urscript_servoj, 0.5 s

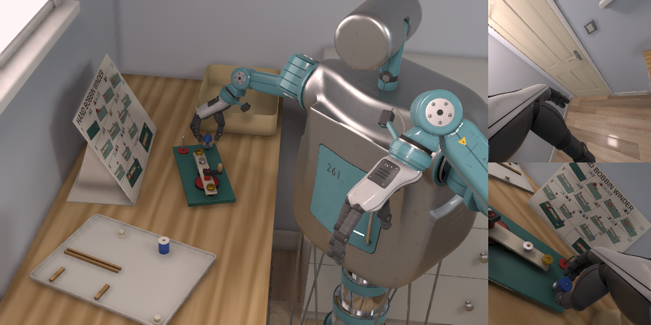R joints -51 16 75 88 81 -54 -41, -15 -671 64, 0 0 -100, 78 -62 0, 34, tips 15 22 124, 24 71 126, 7 72 126. L joints 106 56 -51 116 84 -111 54, 426 267 504, 0 0 -100, -100 0 0, 96, tips 15 12 123, 21 -106 124, 4 -106 125. Torso joints 343. Base. Camera 1133 766 1188, -56 -62 -55, -76 65 5
servoj([-0.8884, 0.2775, 1.3033, 1.5341, 1.4149, -0.9453, -0.7069]) # right
rq_move(164) # right
set_thumb([0.015, 0.022, 0.124]) # right
set_index([0.024, 0.071, 0.126]) # right
set_middle([0.007, 0.072, 0.126]) # right
servoj([1.8585, 0.9694, -0.8980, 2.0181, 1.4586, -1.9337, 0.9431]) # left
rq_move(0) # left
set_thumb([0.015, 0.012, 0.123]) # left
set_index([0.021, -0.106, 0.124]) # left
set_middle([0.004, -0.106, 0.125]) # left
set_torso([0.343])
set_base([0.000, 0.000, 0.0000])

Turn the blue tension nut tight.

servoj([-0.8519, 0.7005, 1.2400, 0.8695, 1.7720, -1.5535, -1.9220]) # right
rq_move(204) # right
set_thumb([0.015, 0.030, 0.124]) # right
set_index([0.024, 0.061, 0.126]) # right
set_middle([0.007, 0.066, 0.126]) # right
